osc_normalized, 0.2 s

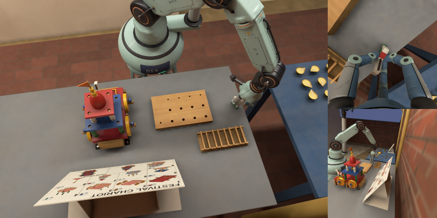R 319 336 45, -14 -14 -98, -31 95 -9, 7, tips 0 -16 146, 6 7 143, -6 7 143. Base. Camera 777 -63 968, -45 6 -89, 15 99 -1

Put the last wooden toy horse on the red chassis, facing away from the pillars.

[0.000, 0.000, 0.000, 0.000, 0.000, 0.000, 1.00, 0.000, 0.000, 0.006, -0.008, -0.003, -0.003, 0.000, 0.000, 0.000, 0.000, 0.000, 0.000]
